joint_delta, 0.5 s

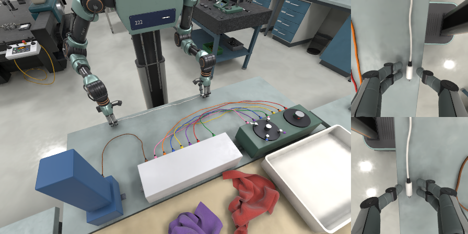R joints -29 35 117 30 -83 12, 273 -355 869, 0 0 -100, 100 4 0, 28, tips 0 -23 145, 12 22 146, -12 22 146. L joints -24 -2 119 -1 -95 -2, 285 230 869, 1 -1 -100, -100 2 -1, 27, tips 0 23 145, 12 -22 146, -12 -22 146. Torso joints 861. Base. Camera 953 -231 1571, -60 23 -76, 39 92 -3

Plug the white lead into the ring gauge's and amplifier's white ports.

R501493494493504494492t500504500i500496500m500496500 L502500491500505500492t500496500i500504500m500504500
